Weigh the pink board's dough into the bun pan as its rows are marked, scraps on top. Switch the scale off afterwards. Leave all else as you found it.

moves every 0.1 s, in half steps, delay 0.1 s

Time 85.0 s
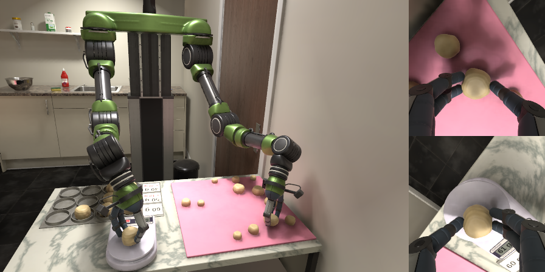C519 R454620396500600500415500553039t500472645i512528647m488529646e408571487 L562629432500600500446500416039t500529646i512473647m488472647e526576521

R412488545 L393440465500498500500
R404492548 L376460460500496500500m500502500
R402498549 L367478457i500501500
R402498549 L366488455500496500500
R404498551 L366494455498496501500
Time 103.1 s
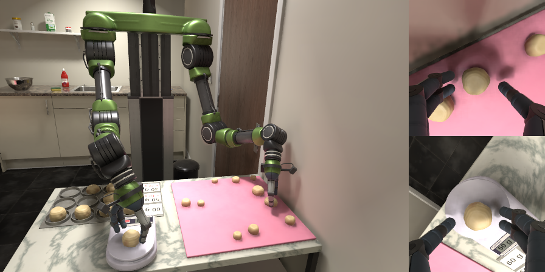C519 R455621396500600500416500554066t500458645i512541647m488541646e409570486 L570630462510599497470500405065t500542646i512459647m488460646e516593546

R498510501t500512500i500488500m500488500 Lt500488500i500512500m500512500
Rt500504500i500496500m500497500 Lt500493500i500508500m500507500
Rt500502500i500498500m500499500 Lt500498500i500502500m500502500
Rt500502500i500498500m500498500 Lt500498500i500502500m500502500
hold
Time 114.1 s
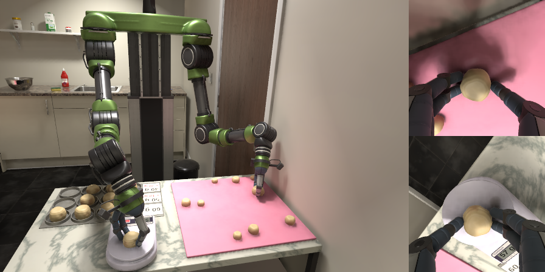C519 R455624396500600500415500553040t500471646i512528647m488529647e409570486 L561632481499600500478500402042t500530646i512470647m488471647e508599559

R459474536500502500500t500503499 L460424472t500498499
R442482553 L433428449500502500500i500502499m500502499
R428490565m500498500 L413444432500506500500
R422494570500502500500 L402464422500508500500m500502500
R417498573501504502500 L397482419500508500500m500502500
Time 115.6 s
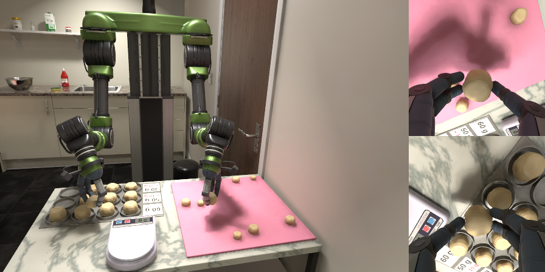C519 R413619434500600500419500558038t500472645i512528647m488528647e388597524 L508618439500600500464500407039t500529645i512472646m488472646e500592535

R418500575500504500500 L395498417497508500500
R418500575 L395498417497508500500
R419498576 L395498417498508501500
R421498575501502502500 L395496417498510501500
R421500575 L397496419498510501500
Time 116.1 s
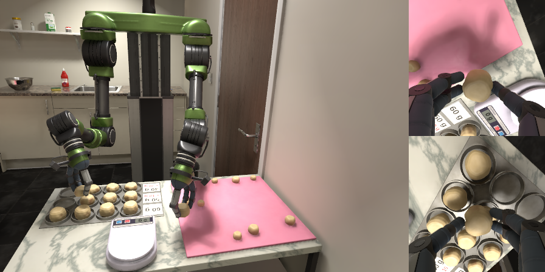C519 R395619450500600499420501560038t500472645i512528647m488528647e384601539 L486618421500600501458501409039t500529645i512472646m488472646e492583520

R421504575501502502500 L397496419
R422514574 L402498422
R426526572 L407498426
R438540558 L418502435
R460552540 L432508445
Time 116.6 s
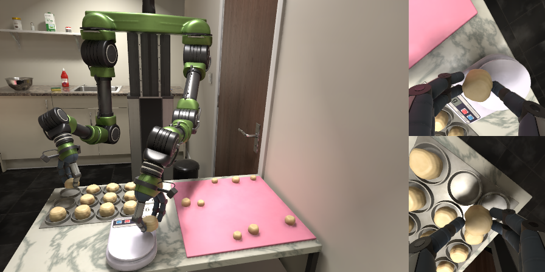C519 R379621466500600499420500561038t500472645i512528647m488528647e384602553 L464618404500600501454501411039t500529645i512472646m488472646e483568505

R481554521 L454520462
R494548509 L473530480
R499532506 L491530494
R501516504 L498518501
hold
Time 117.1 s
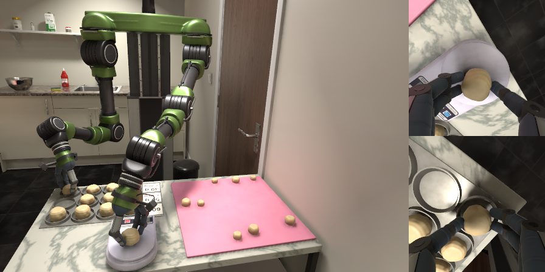C519 R373632471500600500420500561038t500472645i512528647m488528647e387601560 L454622395500600501454501411039t500529645i512472646m488472646e477553495

L501500504
Ri500499500
hold
hold
hold
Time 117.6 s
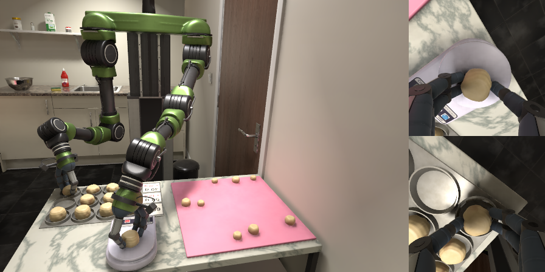C519 R373632471499600500420500561038t500472645i512527646m488528647e387601560 L454624395500600500455500411039t500529645i512472646m488472646e477553495

L503498505
hold
hold
L503496505
hold
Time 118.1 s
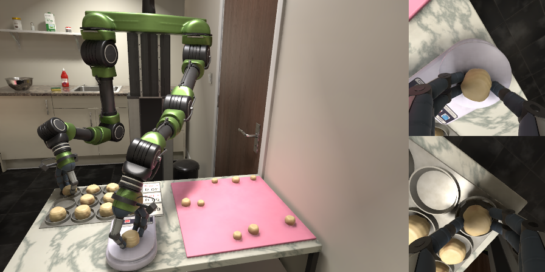C519 R373632471499600500420500561038t500472645i512527646m488528647e387601560 L454624396500600500455500411039t500529645i512472646m488472646e477554496

hold
L502498503
hold
hold
hold
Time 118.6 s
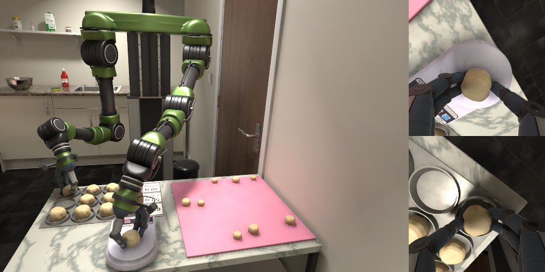C519 R373632471499600500420500561038t500472645i512527646m488528647e387601560 L454624396500600500455500411039t500529645i512472646m488472646e477554496

hold
hold
hold
R501498502 L501496504
R503492500t500498500i500503500m500502500 L502492503t500501500i500498500m500499500
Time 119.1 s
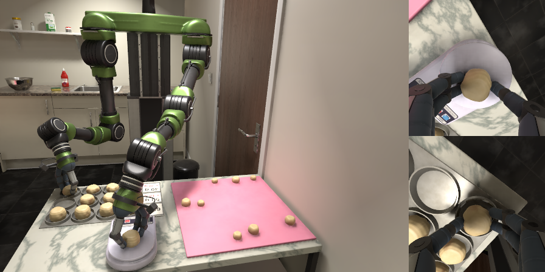C519 R373632471499600500420500561038t500472645i512527646m488528647e387601560 L454624396500600500455500411039t500528645i512472646m488472646e477554496

R504468499t500487501i500513501m500512501 L502476503t500508501i500492501m500492501
R510440493t500477500i500522500m500522500 L503458505t500515500i500486500m500486500
R530418474t500478500i500521500m500521500 L508450514t500515500i500486500m500486500
R556414454 L514454527500502500500t500510500
R579428432502498499500m500507499 L520466539
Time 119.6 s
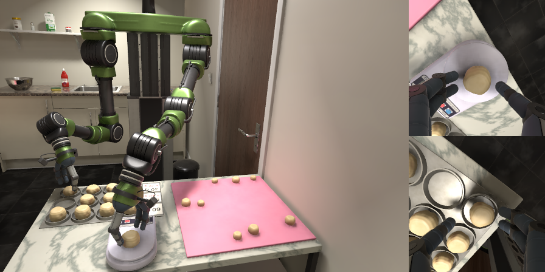C519 R375625469499600500421500561075t500454646i512545647m488545647e386601556 L455618396500600500455500411063t500541645i512461647m488461647e478556497

R595446419 L527478549
R603464410499496498500 L534486562500502500500
R607476408499496498500i500501500 L539490570500504500500
R609486409499496498500 L545494581
R608492410499496498500 L548496589502506499500
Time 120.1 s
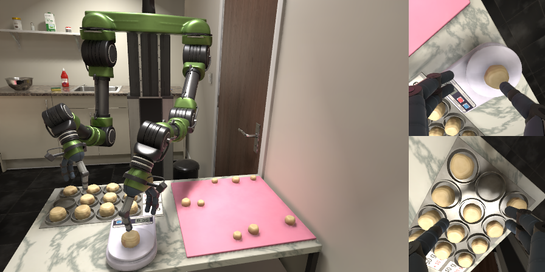C519 R393614452500600500419500559087t500447646i512551647m488552647e383600537 L460614406500600499453499412071t500545646i512456646m488456647e481570507

R608496407497496500500 L549498595
R608496407497496500500 L553500597503506500500
R607498405497496500500 L554500601
R607498408499496498500 L554500601501506502500
R605498407499496498500 L554500601500506500500
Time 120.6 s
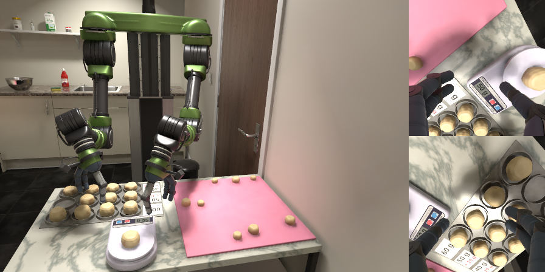C519 R416613432500600500418500557087t500447646i512552647m488552647e389595518 L471613425500600500450500413071t500545646i512456646m488456647e487585523

R605498407499496498500 L554502601
R605498407497496500500 L556508600502504499500
R604500408497496500500 L553514597502504499500
R602500409 L549526590
R597500412 L541536579
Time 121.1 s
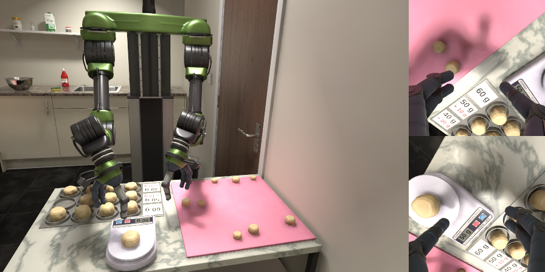C519 R438613411500600501416499554087t500447646i512552647m488552647e400584500 L483615446500600499447499415071t500545646i512456646m488456647e492594540

R580504427 L527544557
R561508445 L516544533
R536510468 L506532515
hold
hold
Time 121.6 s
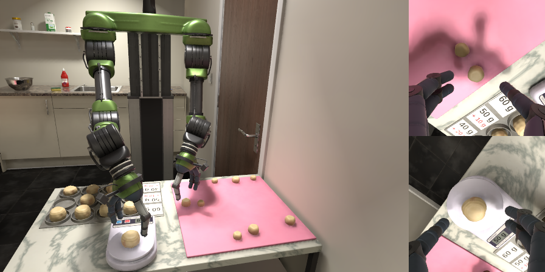C519 R454614397500600501416500554087t500447646i512552647m488552647e409570486 L489623456500600500446500416071t500545646i512456646m488456647e493598552

hold
R498498501500500500500
R498498501
hold
hold
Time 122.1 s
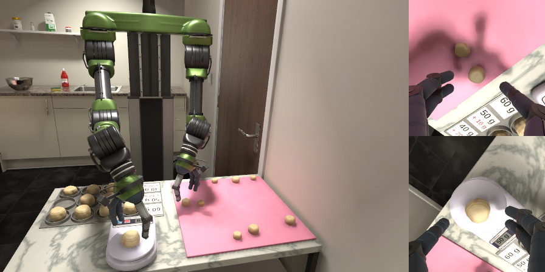C519 R455614396500600500416500554087t500447646i512552647m488552647e409569486 L489623457500600500446500416071t500545646i512456646m488456647e493598552

hold
hold
L497498500
hold
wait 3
R498520501t500508500i500492500m500491500 L500522503t500492500i500509500m500508500
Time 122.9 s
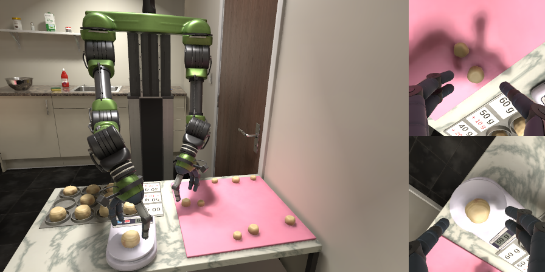C519 R455615396500600500416500554087t500447646i512552647m488552647e409569486 L488623456500600500446500416071t500545646i512456646m488456647e493598552

R497540500t500512500i500488500m500488500 L500546503t500488500i500512500m500512500
R496550501t500512500m500488500 L501556502t500488500i500512500m500512500
R496542501t500512500i500488500m500488500 L500548500t500488500i500512500m500512500
R498526501t500512500i500488500m500488500 L500528500t500488500i500512500m500512500
Rt500512500i500488500m500488500 Lt500487500i500512500m500513500
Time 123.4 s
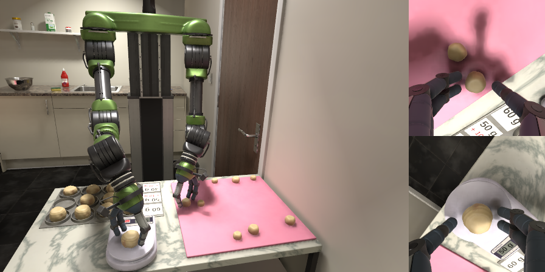C519 R454622395500600500416500554059t500462646i512538647m488538647e409570486 L488632456500600500446500416043t500531646i512470647m488470647e493599554

Rt500504500i500497500m500497500 L500504503t500497500i500501500m500501500
R500498503t500502500i500498500m500498500 Lt500497499i500502499m500502499
Rt500502500i500498500m500498500 Lt500497499i500502499m500503499
hold
Li500503500m500503500
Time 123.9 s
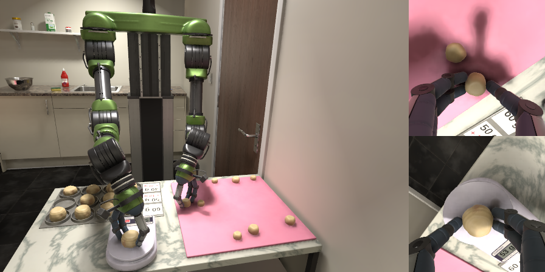C519 R454623395500600500416500554044t500469646i512531647m488531647e409570486 L488633456500600500446500416027t500522645i512477646m488477646e493599555

Rt500502499
Rt500502499i500498499
Rm500498499
Rt500502500m500498500
R501496502
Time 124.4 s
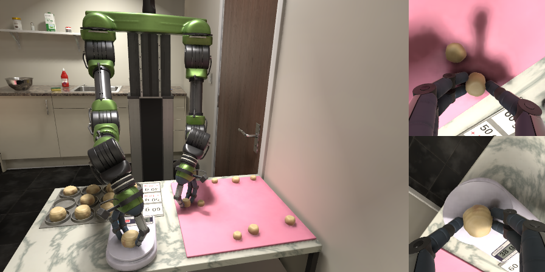C519 R454623395500600500416500554041t500471645i512529646m488529646e409570486 L488633456500600500446500416026t500521645i512479646m488478647e493599555

hold
hold
R500498503
hold
hold
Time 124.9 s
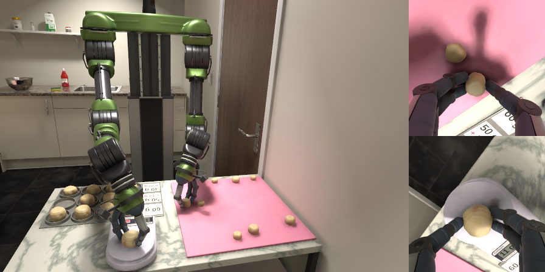C519 R455623395500600500416500554041t500471646i512529646m488529647e409569486 L488633456500600500446500416025t500521645i512479646m488478647e493599555

hold
R490484510 L500480503
R477470519 L497462500
R450468537 L489438484
R424476556 L476426463
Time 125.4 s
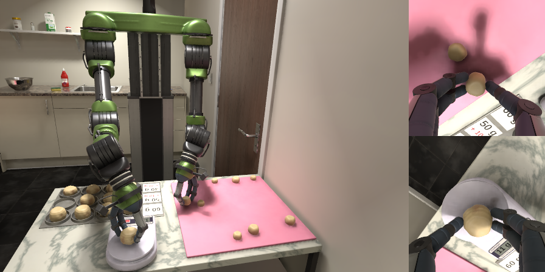C519 R453620397500600500416500554041t500471646i512529646m488529647e408571487 L488630456500600500446500416026t500521645i512479646m488478647e493599554

R406488571 L464432438501498502500
R395494576 L453450418501496502500
R391498579 L448468405500494500500
R391500579 L444480400500494500500
R393500580 L443488398500494500500
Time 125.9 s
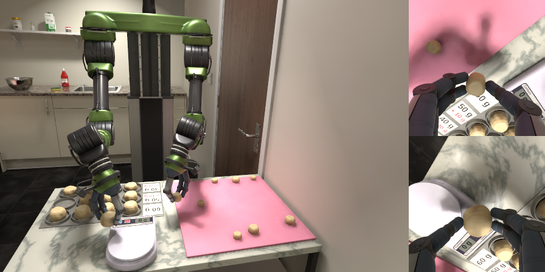C519 R433618411500600499416501554041t500471646i512529646m488529647e398585500 L480619441500600501448500414025t500521645i512479646m488478647e491594539

R393498580 L442494399498494501500
R393498580 L443496401
R393498580 L443498401497496500500
R393500580 L446498401497496500500
R393500580 L449498406497494500500
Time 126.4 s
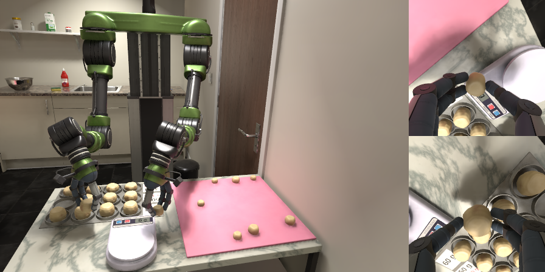C519 R410618428500600499416501554041t500471646i512529646m488529647e388594516 L467618419500600501451501413025t500521645i512479646m488478647e486583520

R393500580 L452498414
R394504579 L458498422498496501500
R394512579 L463500433
R401524574 L469502441
R420544561 L474510452
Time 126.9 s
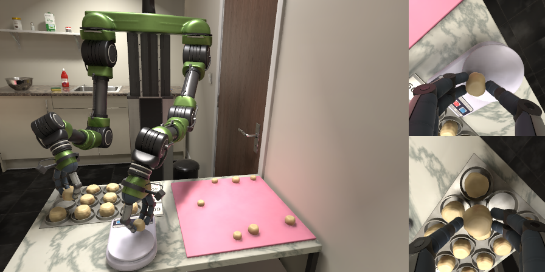C519 R388620444501600499416501554041t500471646i512529646m488529647e382599531 L457618402500600501454501411025t500521645i512479646m488478647e480566504

R443560545 L482518464
R470562526 L488526479
R488552514 L495528493
R499532506 L500520500
R501514502
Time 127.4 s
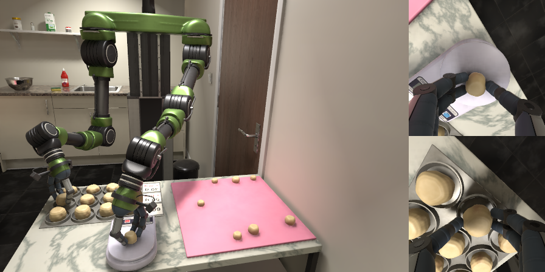C519 R378631452500600500416500554041t500471646i512529646m488529647e382601542 L454623395500600501454501411025t500521645i512479646m488478647e477553495

hold
Ri500498500
L501498504
hold
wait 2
L503498505
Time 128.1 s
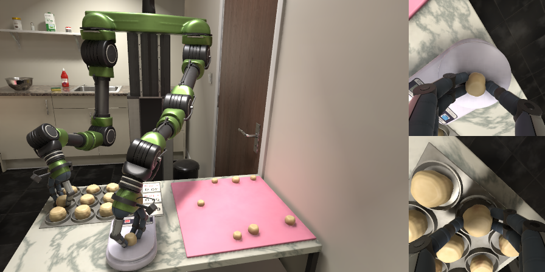C519 R378632452500600500416500554040t500471646i512529646m488529647e382601542 L454624395500600500454500411025t500521645i512479646m488478647e477553495

hold
hold
hold
hold
hold
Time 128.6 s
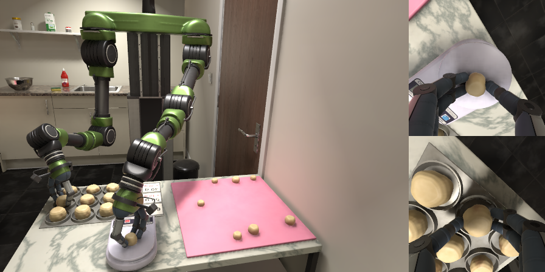C519 R378632452500600500416500554040t500471646i512529646m488529647e382601542 L454624395500600500454500411025t500521645i512479646m488478647e477553495

L502496503i500501500
R501494502t500498500i500502501m500502500 L502490503t500503500i500497500m500497500
R503470500t500490500i500509501m500509500 L503472505t500512501i500488501m500489501
R509442496t500484500i500514500m500514500 L504454509t500519500i500482500m500483500
R532420483t500486500i500513500m500513500 L515450521t500517500i500484500m500484500
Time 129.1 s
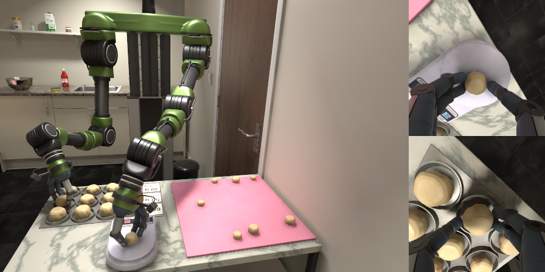C519 R378630451500600500416500554050t500466646i512534647m488533647e382601542 L454622395500600500454500411038t500528646i512473647m488473647e478554496

R558412464 L526460538
R584426446i500504500 L540472553500502500500
R599444433 L550482565
R609464426 L560490578500504500500
R612476424 L568496589500504500500
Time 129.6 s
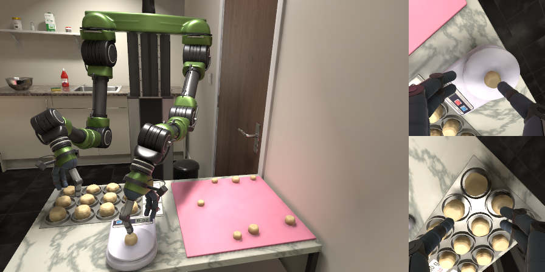C519 R392615441500600500416500554072t500455646i512544647m488544647e382599530 L461615404500600500453500412064t500541646i512460647m488460647e481567504

R615484424 L573498600502506499500
R615490424 L578498604502506499500
R615494424 L579498606502506499500
R614496422 L579500606
R614498422 L579500606500506500500
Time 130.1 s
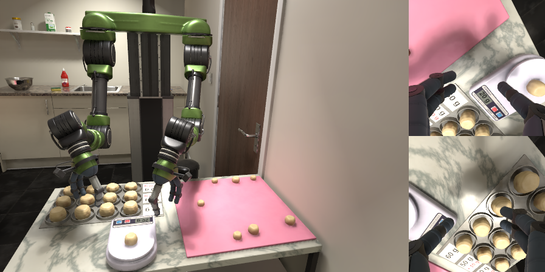C519 R416613424500600501416499554072t500455646i512544647m488544647e389593513 L477614424500600499450500413064t500542646i512460647m488460647e489583521

R614498422 L580500607
R614498422 L580502607503506500500
R612498424 L579506606503504500500
R608498424 L574516599
R603500428 L568528589502502499500
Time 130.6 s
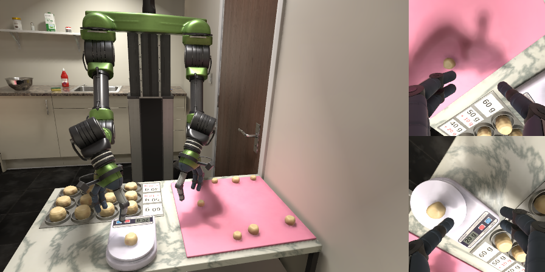C519 R440613407500600501416499554072t500455646i512544647m488544647e400582497 L494615446500600500447499415065t500542646i512460647m488460647e495594539

R587504439 L550540568
R565508454 L531546544
R538508474 L515534521
L504518509500500500500
hold
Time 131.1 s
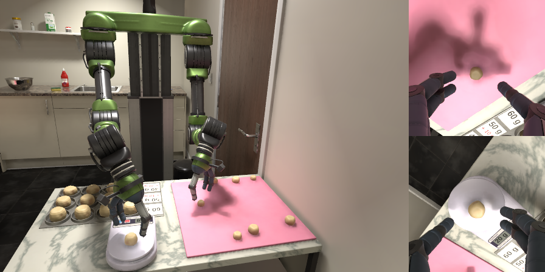C519 R455614396500600501416499554072t500455646i512544647m488544647e409570486 L502623457500600500446500416065t500542646i512460647m488460647e497598551

R498500501
hold
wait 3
L497500500
hold
hold
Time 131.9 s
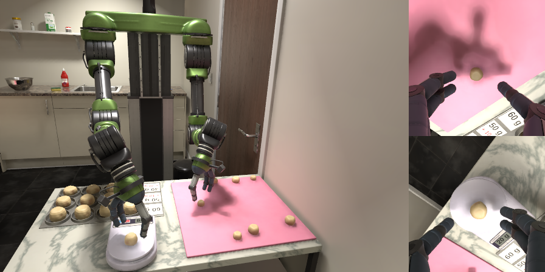C519 R455615396500600500416500554072t500455646i512544647m488544647e409569486 L502623457500600500446500416065t500542646i512460647m488460647e497598552

hold
R498522501t500504500i500496500m500496500 L501524502t500496500i500504500m500504500
R497544502t500512500i500488500m500488500 L500546500t500488500i500512500m500512500
R497554502 L501556502t500488500i500512500
R497546502t500512500i500488500m500488500 L500548500t500488500i500512500m500512500
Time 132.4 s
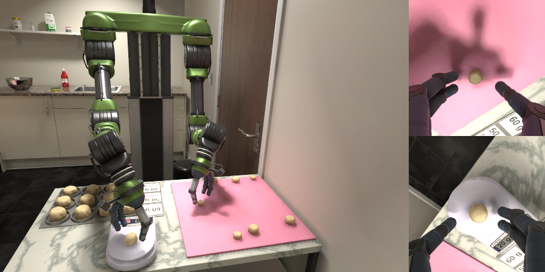C519 R455619396500600500416500554059t500461646i512538647m488538647e409569486 L502628456500600500446500416052t500535646i512466647m488466647e496598552

R498528501t500512500i500488500m500488500 L500530503t500488500i500512500m500513500
Rt500512500i500487500m500487500 Lt500488500i500512500m500513500
Rt500512500i500487500m500488500 Lm500509500
Rt500502499i500498499m500498499 Lt500498499i500502499m500502499
Rt500503500i500496500m500496500 Lt500496500i500503500m500504500
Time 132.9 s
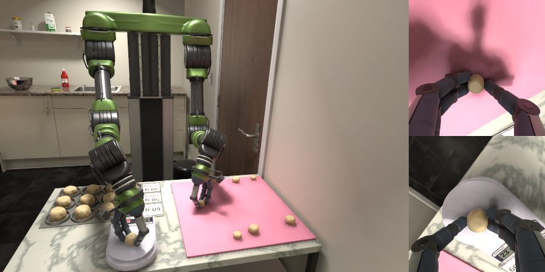C519 R455624396500600500416500554026t500478646i512521647m488521647e409570486 L502633457500600500446500416021t500519646i512481647m488482647e496599554

Rt500502499i500498499m500497499 Lt500498499i500501499m500502499
Li500502500
hold
Lt500499500m500502500
hold
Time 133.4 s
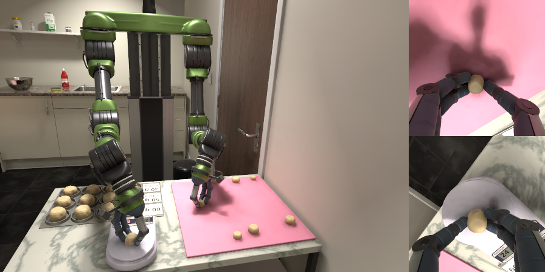C519 R455624396500600500416500554024t500479645i512520646m488520647e409570486 L502633457500600500446500416019t500518645i512482647m488483647e496599554

hold
R495482513 L500476500
R491468529 L495452496
R483466556 L479430473
R476476585 L457424449500498500500
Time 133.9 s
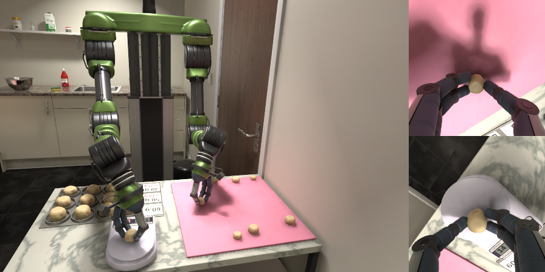C519 R454621398500600500416500554024t500479645i512520646m488520647e409572488 L502629456500600500446500416019t500519646i512482647m488483647e496599553

R468486611 L438436422500496500500
R464494626 L425454406500496500500
R461496632 L418474397500494500500
R460498638 L415486393500494500500
R461498640 L414494392500494500500
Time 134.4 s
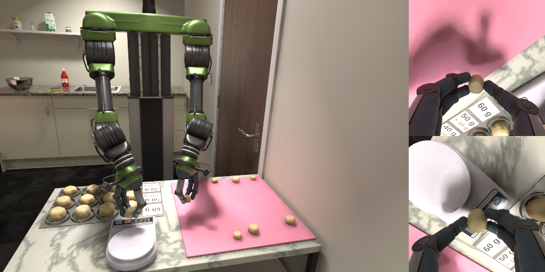C519 R448619421500600499416501554024t500479645i512520646m488520647e403587506 L488619438500600500449500414018t500518646i512482647m488483647e494593537

R459500641 L415496393498494501500
R461500640 L415498393
R461500640 L415498393497494500500
R461500640 L418498397
R461500640 L422498403497494500500
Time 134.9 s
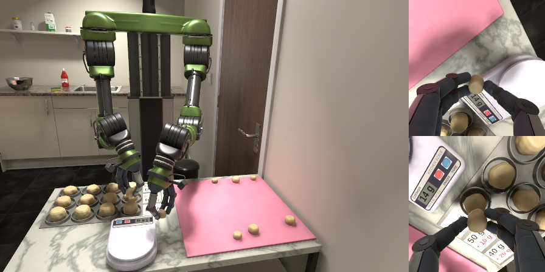C519 R440619450500600499416501554024t500479645i512520646m488520647e394598530 L470618416500600501452501412018t500518646i512482647m488483647e487581517

R461500640 L431498412
R462504637 L439502423498498501500
R466520622 L452508436
R472536600 L463516450
R483546563 L479526471
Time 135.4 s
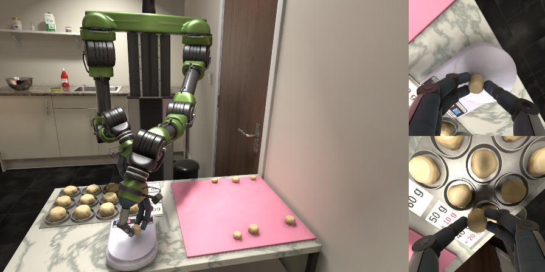C519 R432621478500600499416501554024t500479645i512520646m488520647e383601555 L456619398500600501454501411018t500518646i512482647m488483647e479561500

R493546532 L491532487
R498532511 L499526498
hold
hold
L501500504
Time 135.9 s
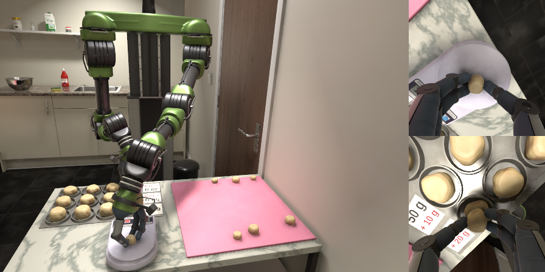C519 R431628484500600500416500554024t500479645i512520646m488520647e377600565 L454624395500600500454500411018t500518646i512482647m488483647e477552495

hold
hold
hold
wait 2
R504500502 L502496506
hold
